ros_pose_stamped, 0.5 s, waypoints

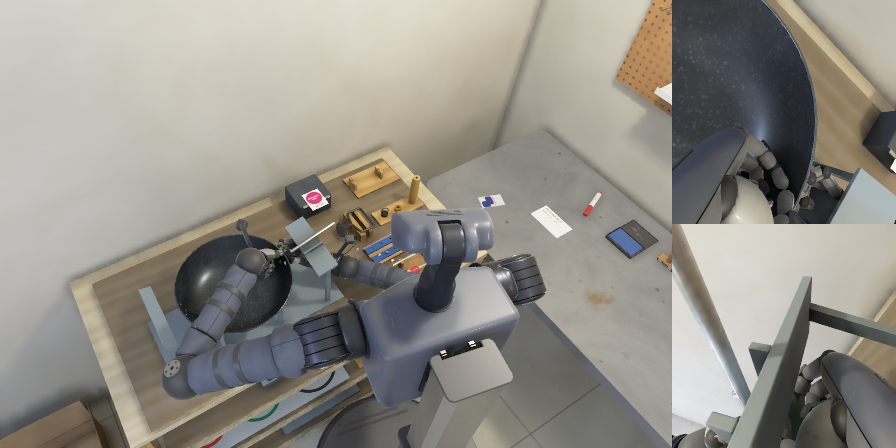R 496 211 177, -27 87 42, 95 31 -4, 0, tips 17 36 107, 19 53 108, 7 45 63, -10 42 56, -22 42 51. L 492 214 179, 33 -80 -50, -37 -60 71, 0, tips 18 -36 106, 19 -54 107, 6 -44 67, -10 -41 60, -21 -40 55. Base. Camera -417 386 1478, 58 -22 -78, -33 -94 2
right_pose: {position: {x: 0.4956, y: 0.2112, z: 0.1770}, orientation: {x: -0.329, y: -0.426, z: -0.484, w: 0.689}}
right_gripper: {position: 0.0000}
right_thumb: {thumb_x: 0.0172, thumb_y: 0.0356, thumb_z: 0.1066}
right_index: {index_x: 0.0189, index_y: 0.0533, index_z: 0.1076}
right_middle: {middle_x: 0.0067, middle_y: 0.0453, middle_z: 0.0630}
right_ring: {ring_x: -0.0104, ring_y: 0.0425, ring_z: 0.0564}
right_little: {little_x: -0.0219, little_y: 0.0420, little_z: 0.0513}
left_pose: {position: {x: 0.4921, y: 0.2139, z: 0.1786}, orientation: {x: 0.861, y: -0.091, z: 0.238, w: 0.440}}
left_gripper: {position: 0.0000}
left_thumb: {thumb_x: 0.0184, thumb_y: -0.0355, thumb_z: 0.1060}
left_index: {index_x: 0.0189, index_y: -0.0535, index_z: 0.1074}
left_middle: {middle_x: 0.0061, middle_y: -0.0444, middle_z: 0.0675}
left_ring: {ring_x: -0.0095, ring_y: -0.0412, ring_z: 0.0603}
left_little: {little_x: -0.0214, little_y: -0.0404, little_z: 0.0545}
base: {forward: 0.0000, left: 0.0000, turn_left: 0.000}

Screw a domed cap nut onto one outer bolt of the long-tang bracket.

right_pose: {position: {x: 0.4954, y: 0.2123, z: 0.1785}, orientation: {x: -0.330, y: -0.426, z: -0.485, w: 0.689}}
right_gripper: {position: 0.0003}
right_thumb: {thumb_x: 0.0183, thumb_y: 0.0397, thumb_z: 0.1046}
right_index: {index_x: 0.0198, index_y: 0.0496, index_z: 0.1051}
right_middle: {middle_x: 0.0067, middle_y: 0.0448, middle_z: 0.0631}
right_ring: {ring_x: -0.0101, ring_y: 0.0424, ring_z: 0.0565}
right_little: {little_x: -0.0214, little_y: 0.0417, little_z: 0.0518}
left_pose: {position: {x: 0.4914, y: 0.2137, z: 0.1776}, orientation: {x: 0.804, y: -0.308, z: 0.353, w: 0.365}}
left_thumb: {thumb_x: 0.0176, thumb_y: -0.0384, thumb_z: 0.1048}
left_index: {index_x: 0.0192, index_y: -0.0511, index_z: 0.1063}
left_middle: {middle_x: 0.0060, middle_y: -0.0444, middle_z: 0.0674}
left_ring: {ring_x: -0.0096, ring_y: -0.0413, ring_z: 0.0602}
left_little: {little_x: -0.0211, little_y: -0.0399, little_z: 0.0547}
